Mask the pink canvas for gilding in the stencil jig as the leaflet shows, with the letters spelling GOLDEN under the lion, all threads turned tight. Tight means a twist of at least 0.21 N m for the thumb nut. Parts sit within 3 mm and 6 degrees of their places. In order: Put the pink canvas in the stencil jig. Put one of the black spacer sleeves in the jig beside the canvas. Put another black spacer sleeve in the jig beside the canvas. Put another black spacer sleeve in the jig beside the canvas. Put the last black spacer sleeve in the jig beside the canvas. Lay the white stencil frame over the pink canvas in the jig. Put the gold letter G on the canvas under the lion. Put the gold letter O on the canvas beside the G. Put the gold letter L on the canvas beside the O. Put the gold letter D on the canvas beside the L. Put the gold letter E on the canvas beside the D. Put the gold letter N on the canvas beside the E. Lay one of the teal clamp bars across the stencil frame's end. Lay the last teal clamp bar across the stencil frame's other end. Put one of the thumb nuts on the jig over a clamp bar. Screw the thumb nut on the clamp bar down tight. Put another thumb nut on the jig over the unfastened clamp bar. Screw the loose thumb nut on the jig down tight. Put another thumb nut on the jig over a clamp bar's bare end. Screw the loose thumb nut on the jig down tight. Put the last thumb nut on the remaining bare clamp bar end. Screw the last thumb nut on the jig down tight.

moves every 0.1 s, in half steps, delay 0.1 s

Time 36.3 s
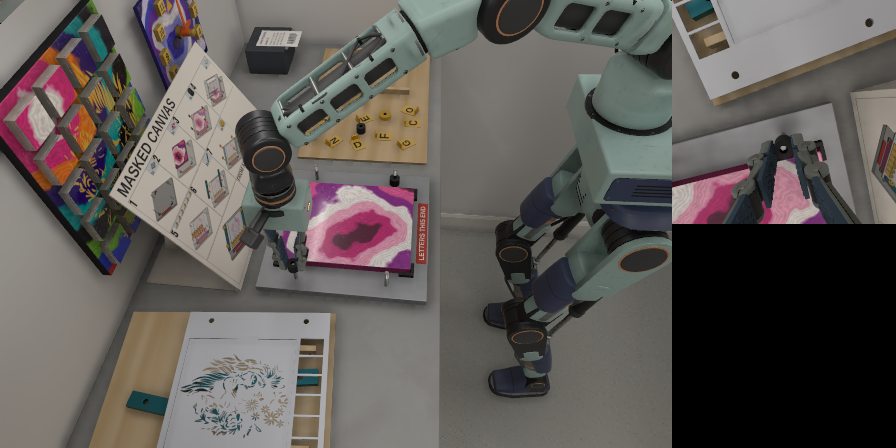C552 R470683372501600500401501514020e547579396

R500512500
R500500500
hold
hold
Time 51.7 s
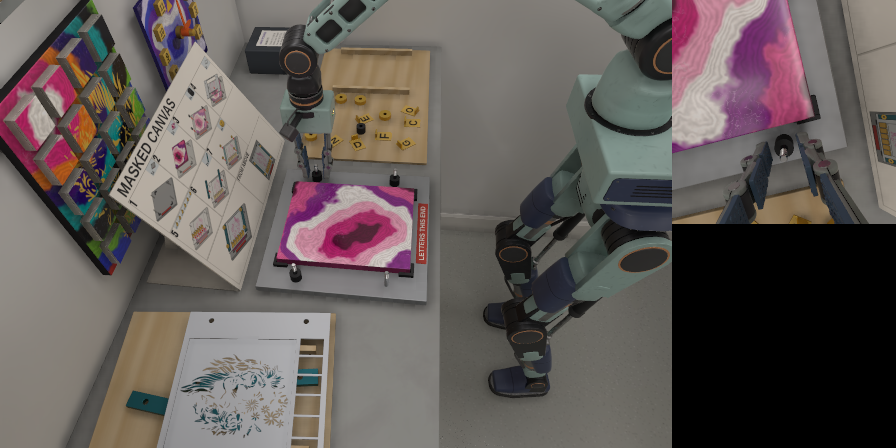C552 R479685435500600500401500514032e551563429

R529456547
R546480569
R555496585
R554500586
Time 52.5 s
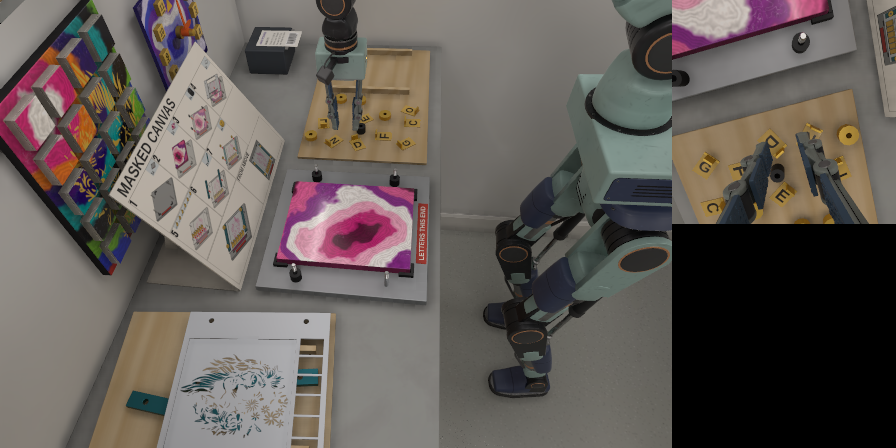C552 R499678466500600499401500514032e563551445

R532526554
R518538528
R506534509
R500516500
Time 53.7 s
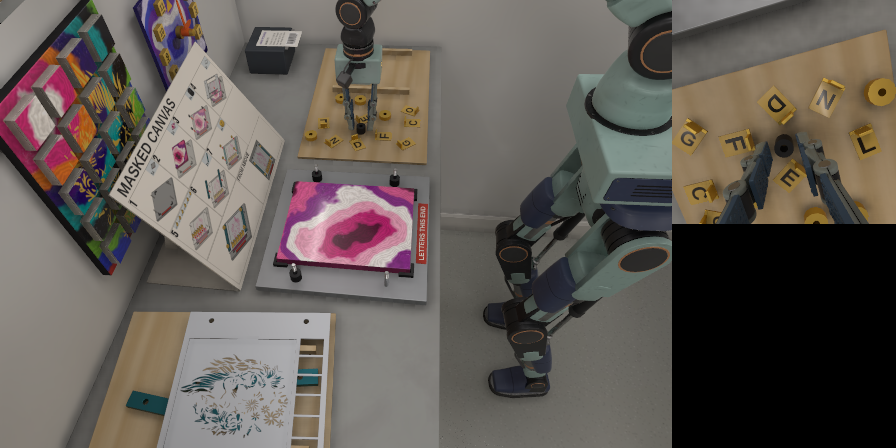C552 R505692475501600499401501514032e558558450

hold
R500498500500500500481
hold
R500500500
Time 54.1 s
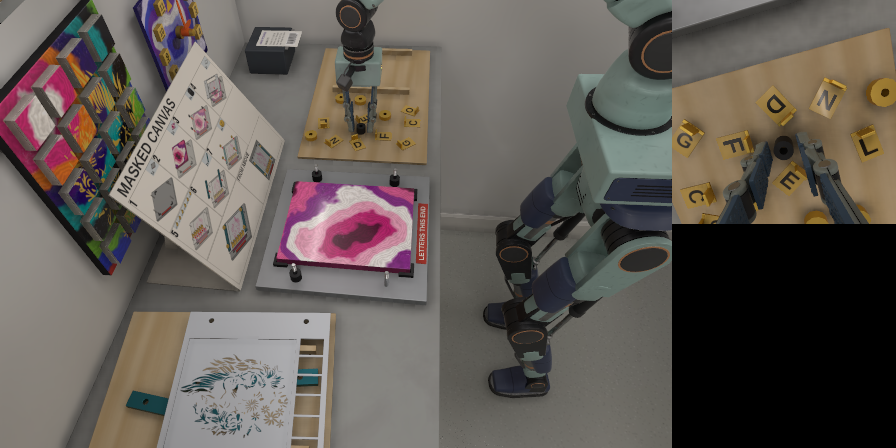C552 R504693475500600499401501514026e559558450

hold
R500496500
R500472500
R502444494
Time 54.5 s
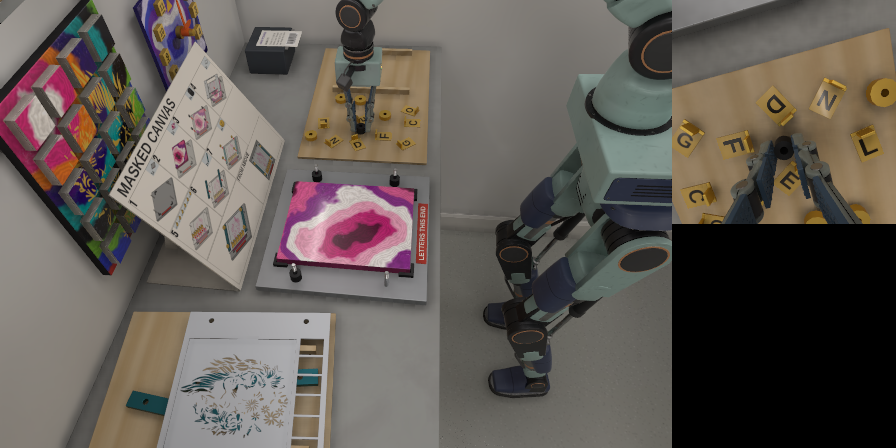C552 R504692475501600499401501514021e560556450

R503428473
R506430447
R508456417
R508484398
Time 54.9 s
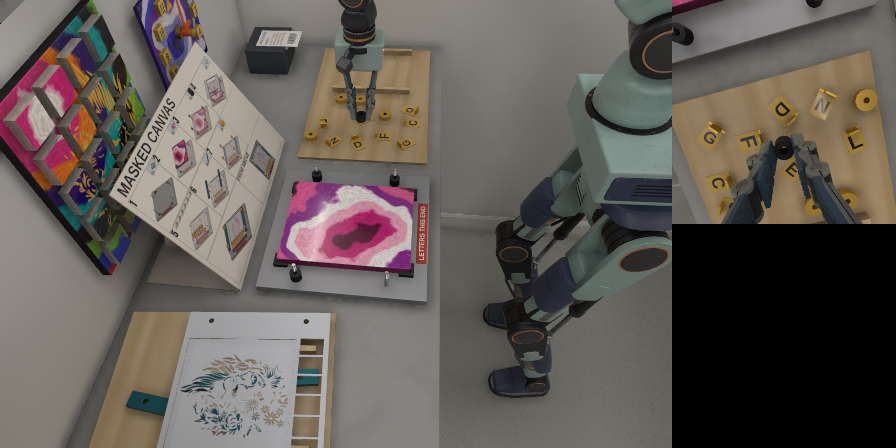C552 R505677467500600500401500514021e566547442

R507498388
R508500387
R510500388
R509500389
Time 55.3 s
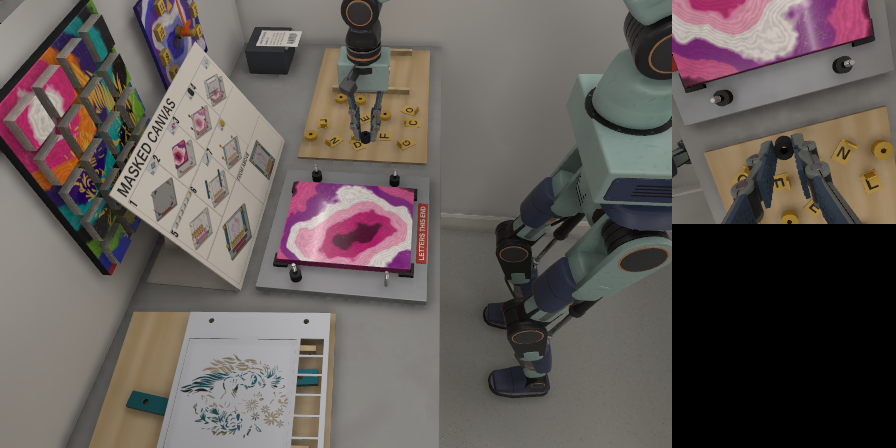C552 R507676443500600500401500514021e568544431

R508500387
R509502389e505498444
R509502389
R509500389
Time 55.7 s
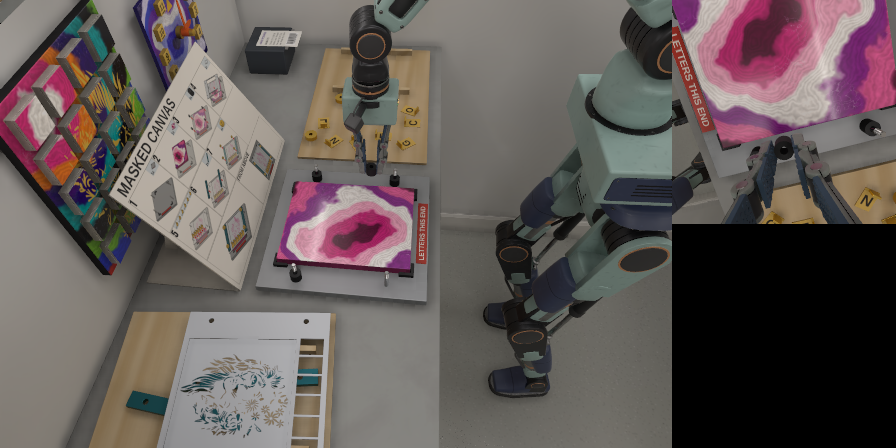C552 R509677419501600500401501514021e569543419

R509498389
R508500391
R507500388
R509500389
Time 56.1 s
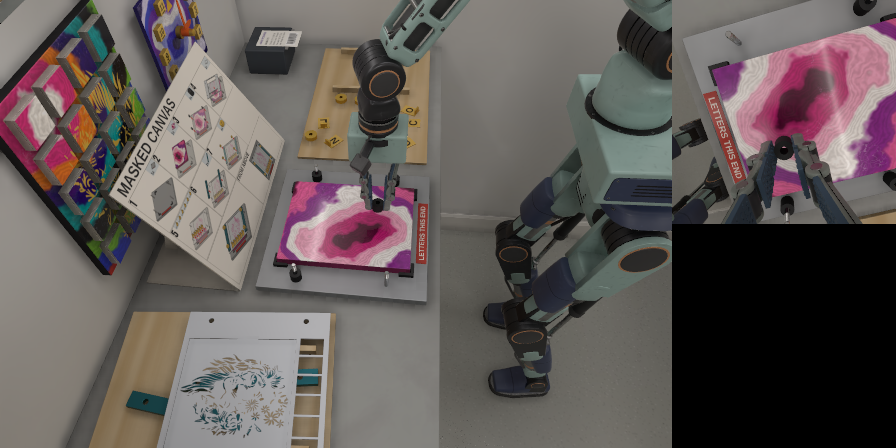C552 R510677395501600500401501514021e570544408

R509500389
R508502394
R508506417
R503508443e501514465
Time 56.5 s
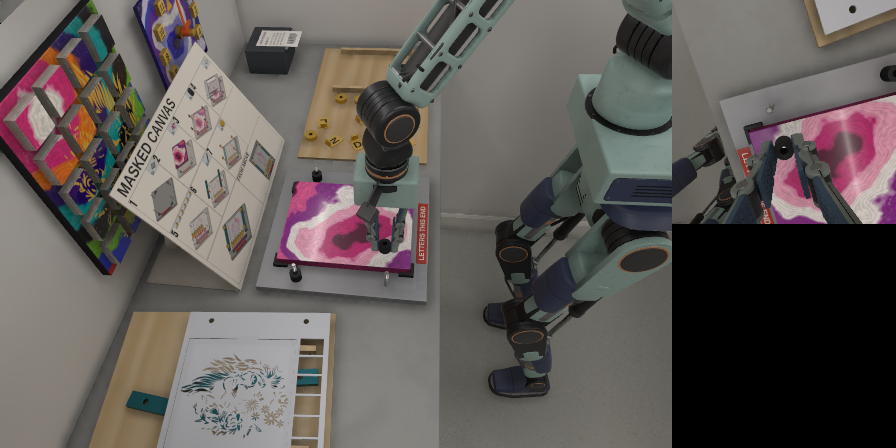C552 R512677371501600500401501514021e570547398

R502506471e501508479
hold
hold
hold
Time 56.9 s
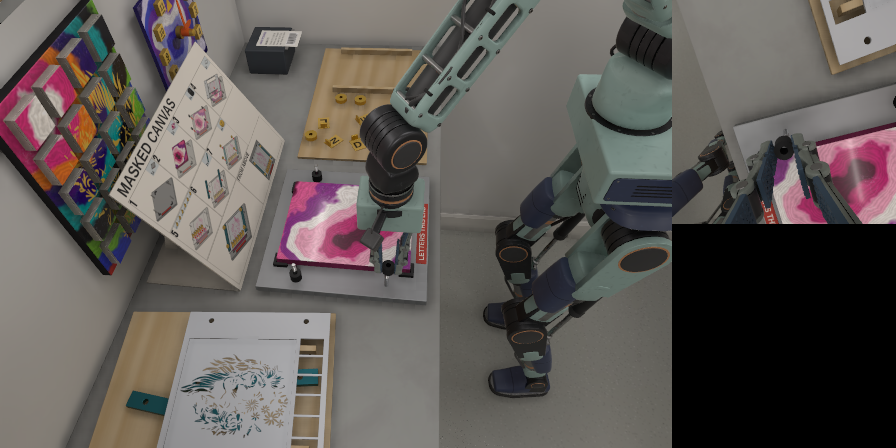C552 R512678366501600500401501514021e571548395

hold
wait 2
R498502499
R497506498
R497508498
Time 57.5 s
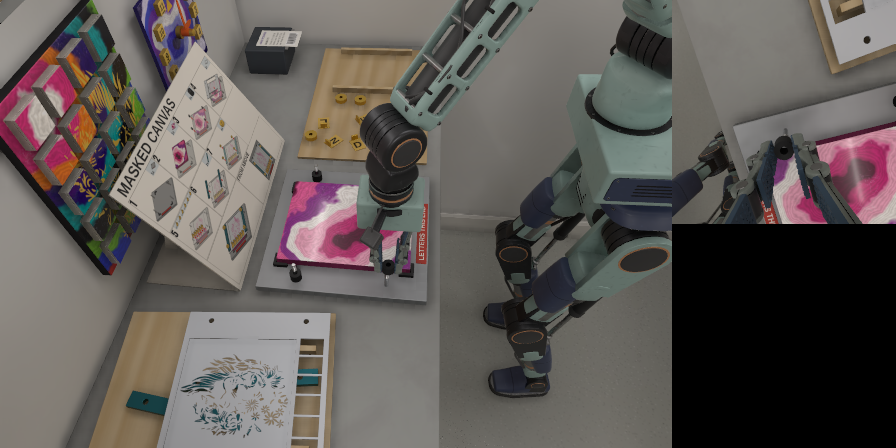C552 R512678366501600500401501514021e570549395

R498510499
R500510500
R500510500
R500510500
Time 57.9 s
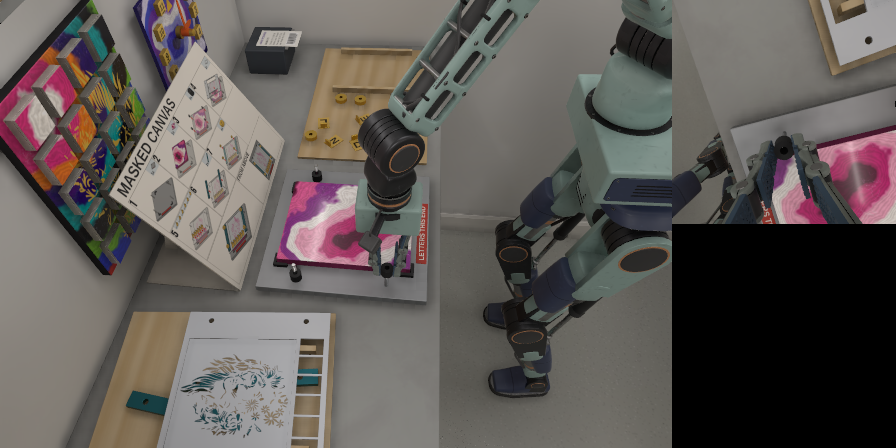C552 R512680366501600500401501514021e569550394

R500510500
R500510500
R502510501
R502512501
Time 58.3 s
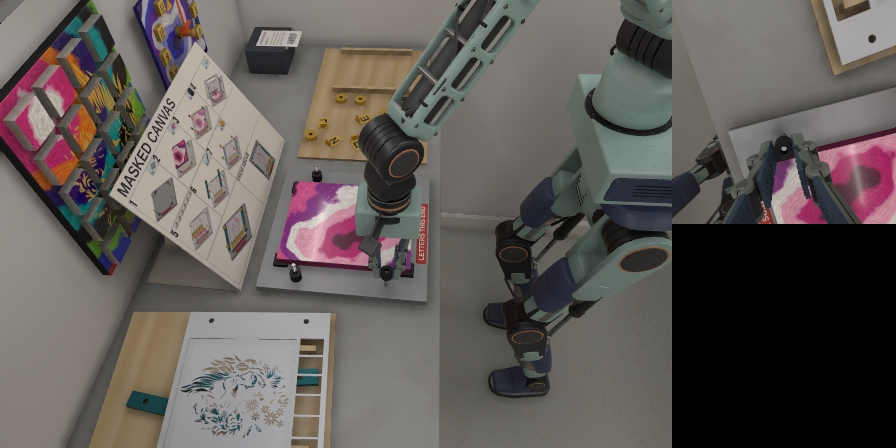C552 R512682366501600500401501514021e568551394

R500512500
R498510499
R500510500
R500510500
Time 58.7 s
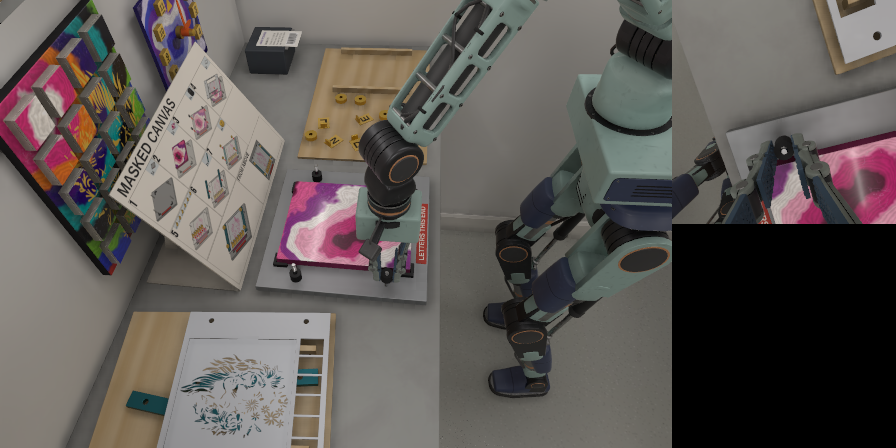C552 R512685366501600500401501514021e567552393

R500510500
R500510500
R500510500
R500512500
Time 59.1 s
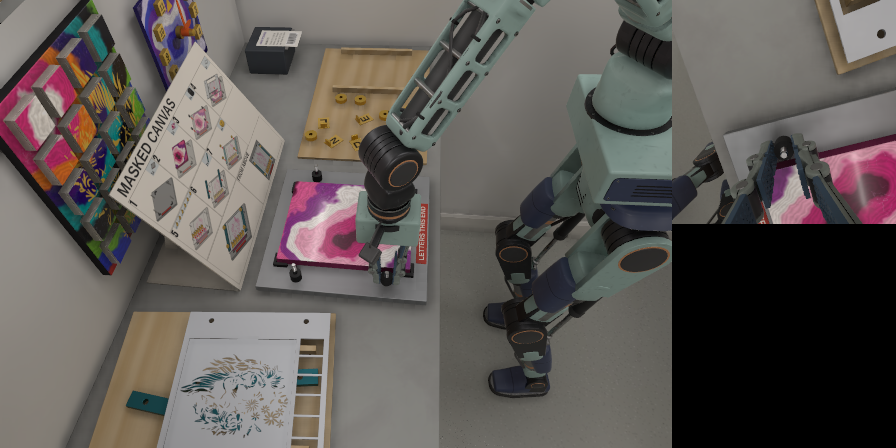C552 R512687366501600500401501514021e566553393

R500512500
R500510500
R500508500
R500508500
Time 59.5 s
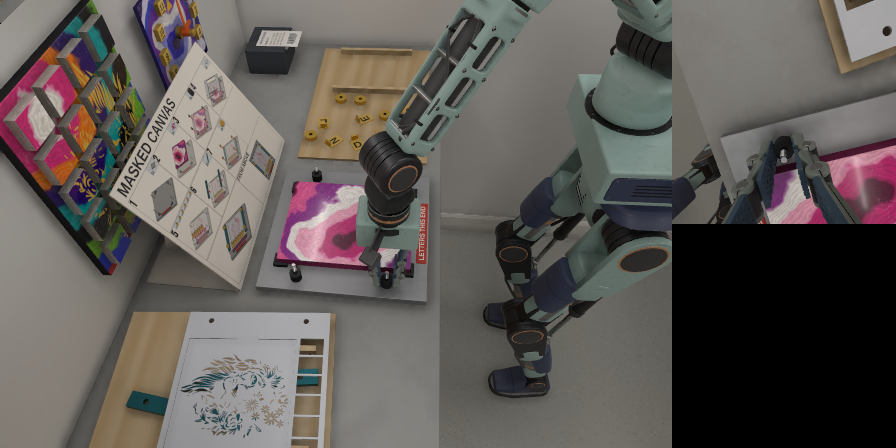C552 R512689366501600500401501514021e565555392

hold
hold
R500500500
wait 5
R500500500500500500511
hold
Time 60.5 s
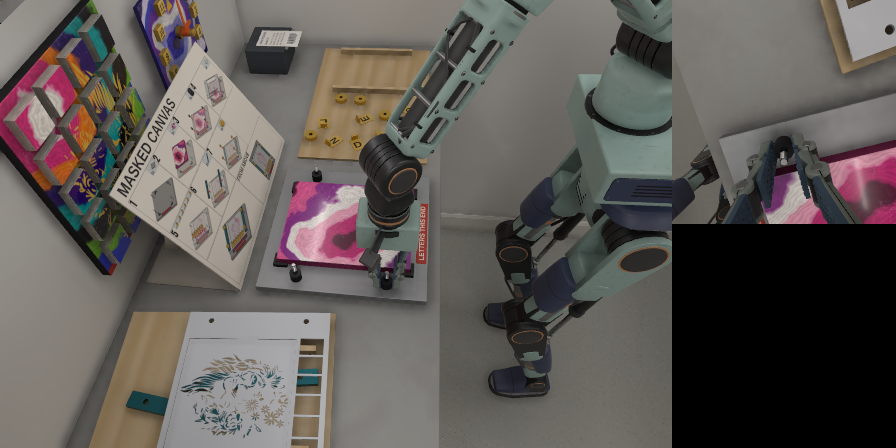C552 R512690366501600500401501514021e565555392

hold
hold
R500492500
R500478500
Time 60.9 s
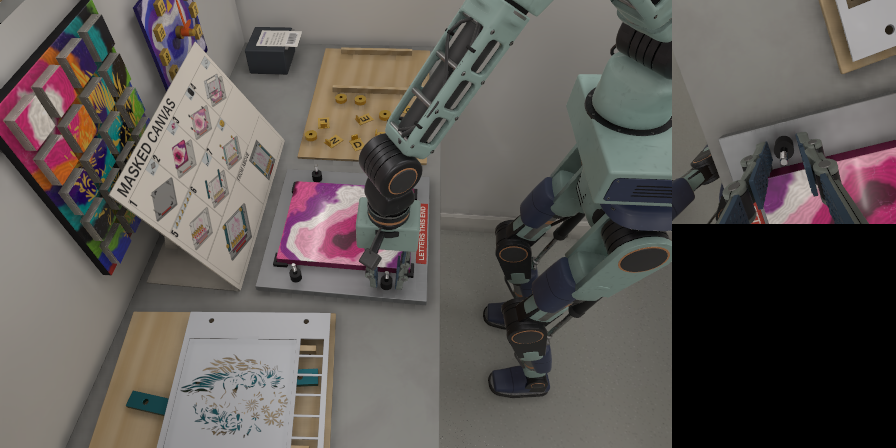C552 R512690366501600500401501514032e565555392

R500462500
R500448500
R502446501
R501456498
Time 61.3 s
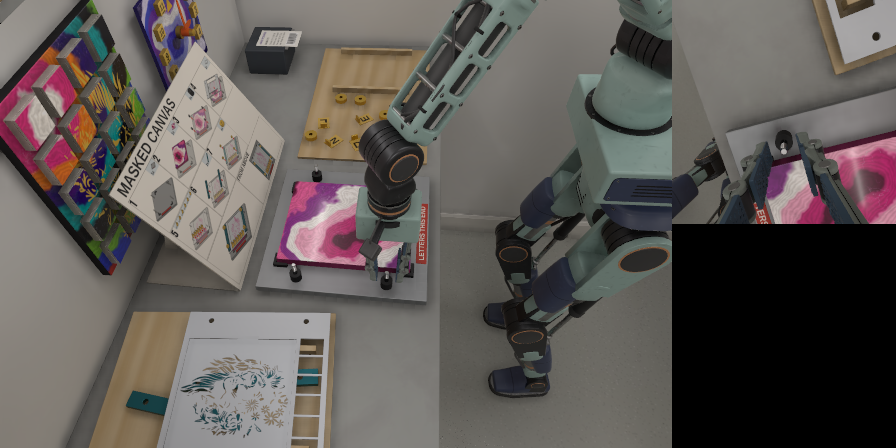C552 R512681366500600499401500514032e570549395

R501472498
hold
hold
hold
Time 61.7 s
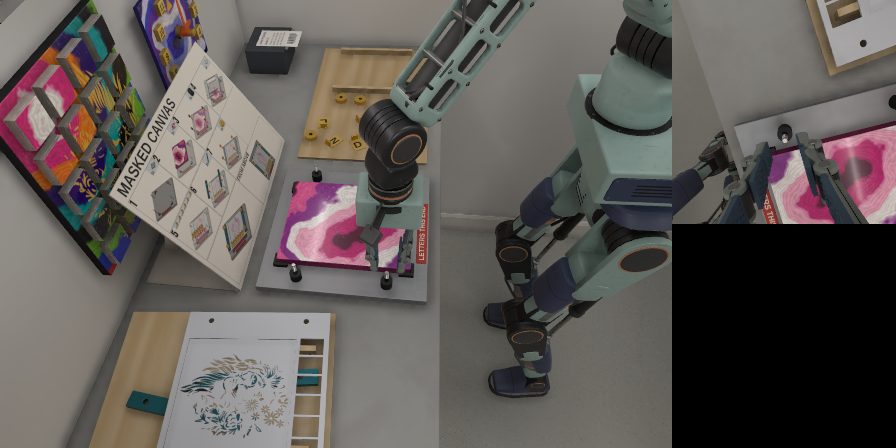C552 R512676365500600499401501514032e571548396

hold
hold
B498502500
B495506500
R500498500 B492512500
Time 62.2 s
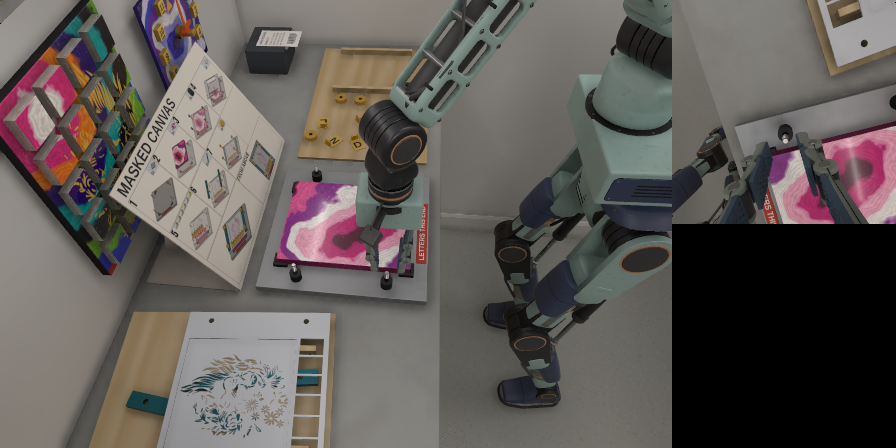C552 R513676365501600499401501514032e572548395

B489517500
B485521500
B482524500
B480528499
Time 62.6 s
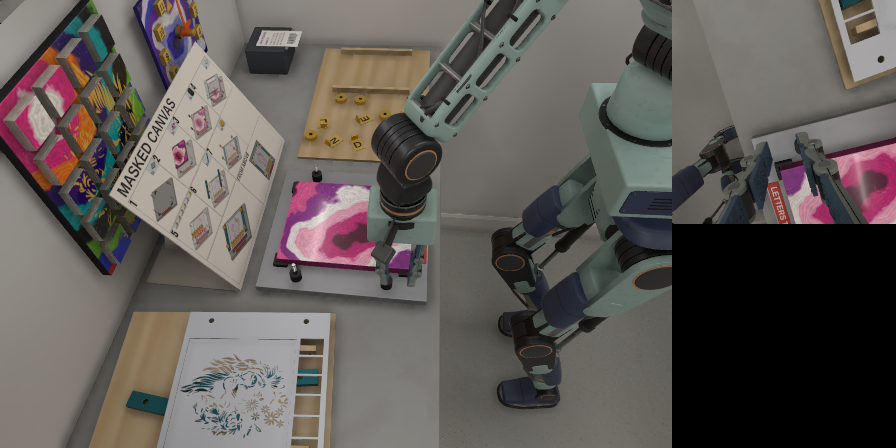C552 R518676355501600499401501514032e577548385

B478531499
B476534500
B475536500
B474537500
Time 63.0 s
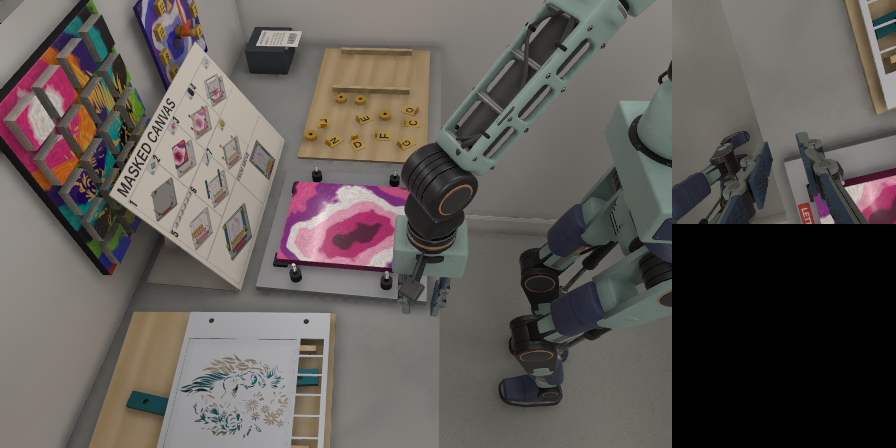C552 R526676340501600499401501514032e585548370

B474537499
B473537499
B474536500
B476534500
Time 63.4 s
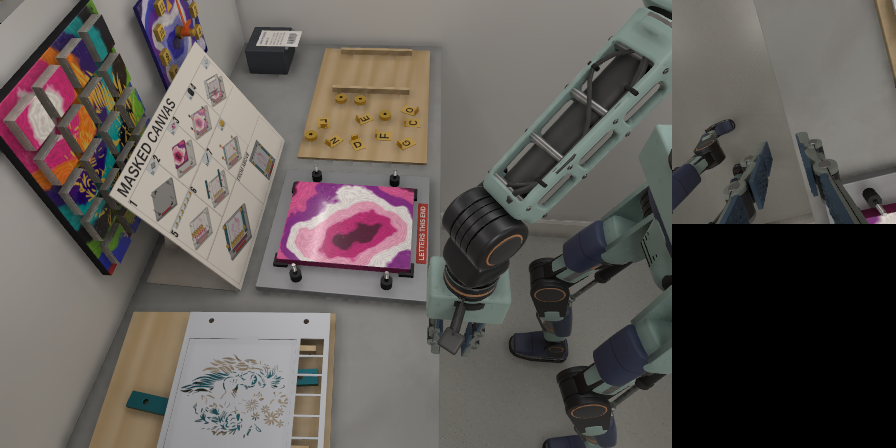C552 R536676323500600500401501514032e595548353

B478532500
B479529500
B481526500
B484522499
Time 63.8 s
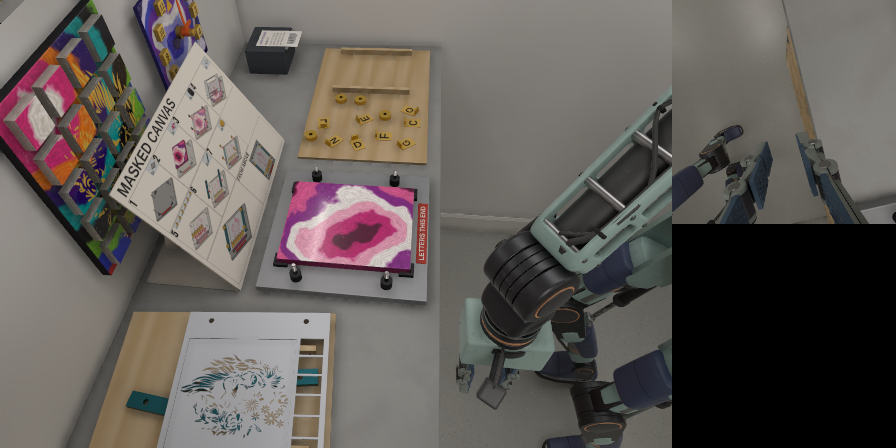C552 R543676309500600500401500514032e603548339

B488517499
B491513500
B494509500
hold
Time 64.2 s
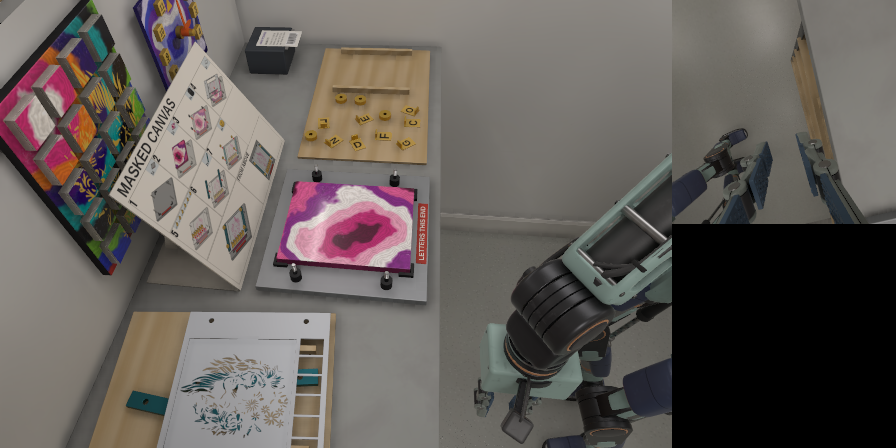C552 R547676302500600500401500514032e606548332

hold
hold
R483502504491500511490
R468504506483500523500
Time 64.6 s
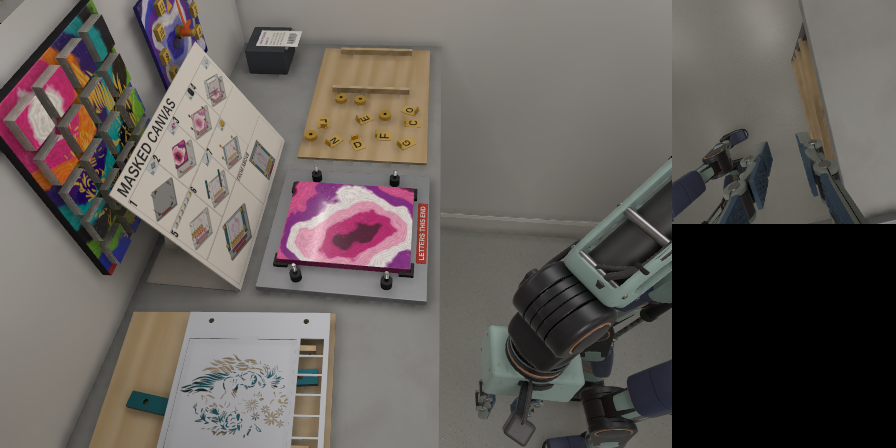C552 R545676302498600497401498514031e606547333

R458504511479502529500
R452504512481502533500
R444506514484500537500
R438506515486500541500
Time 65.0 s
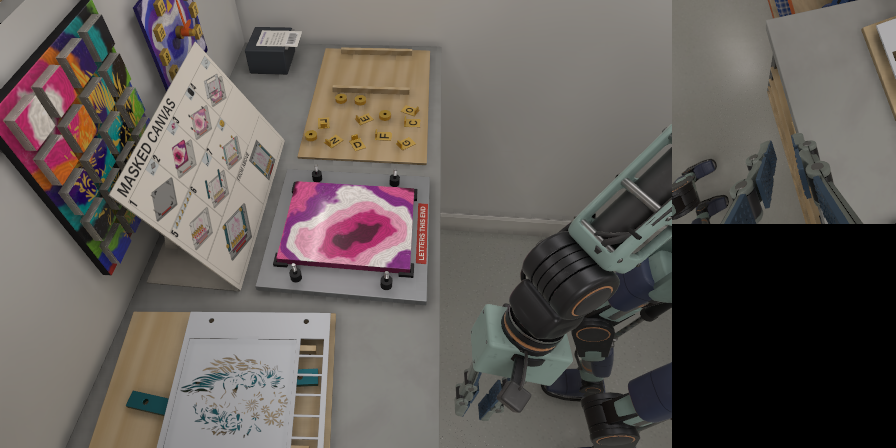C552 R535677305474595484404476517022e607544340

R435506516489502543500
R435506516495502544500
R435508516500502545500
R435508516503502547500
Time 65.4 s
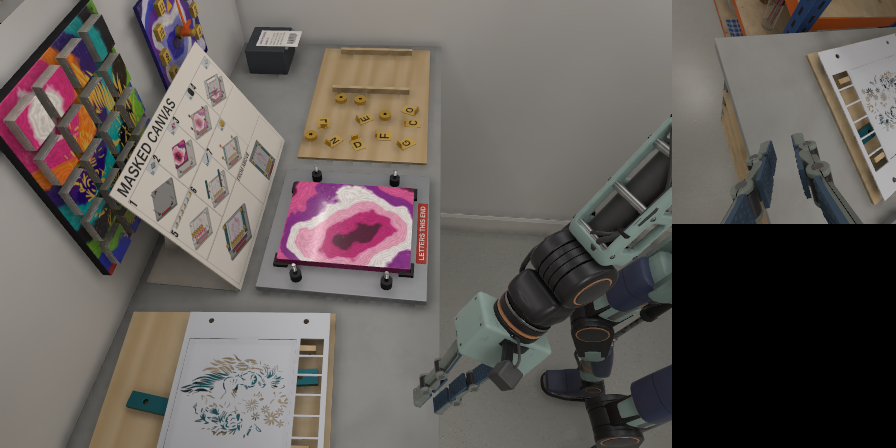C552 R521679309445581480417448519022e604547338

R434506518508504548500e482544432
R434506518512506548500e480556423
R440510516517506548500e482570417
R449516513519506545500
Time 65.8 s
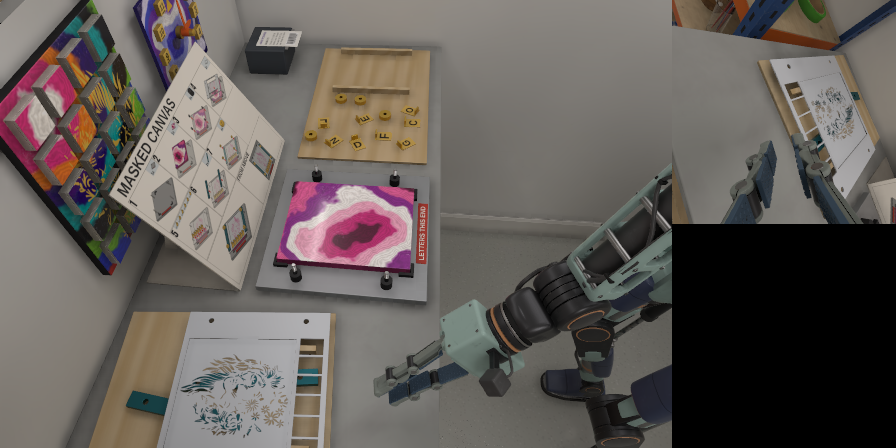C552 R507680313420558488440421516022e599559324

R460518510519508541500
R467518507520510539500
R473522504521510537500
R482522503518508531500
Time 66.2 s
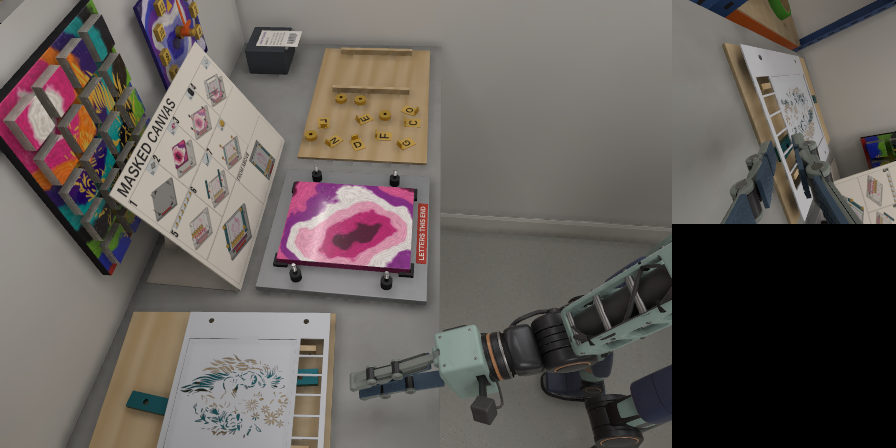C552 R500684315406534500466406506022e597578308

R492514502512506519500
hold
hold
hold
